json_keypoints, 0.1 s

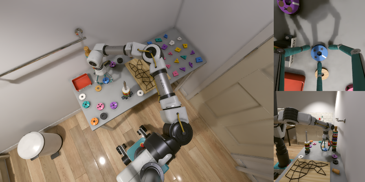R 676 -142 776, 0 0 -100, -91 42 0, 66, tips 0 -40 199, 34 20 200, -34 20 200. Camera 163 -43 1722, 27 -23 -93, -64 -77 0
{"arm": {"points": [676.0, -142.7, 896.2, 715.3, -160.4, 776.2, 637.2, -124.0, 776.2], "thumb": [0.0, -39.5, 199.0], "index": [34.1, 19.8, 199.7], "middle": [-34.1, 20.3, 199.8]}}

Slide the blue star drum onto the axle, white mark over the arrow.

{"arm": {"points": [675.9, -142.5, 896.1, 712.6, -159.1, 776.2, 639.7, -125.1, 776.1], "thumb": [0.0, -35.5, 200.0], "index": [29.1, 16.8, 199.8], "middle": [-30.1, 17.3, 199.8]}}
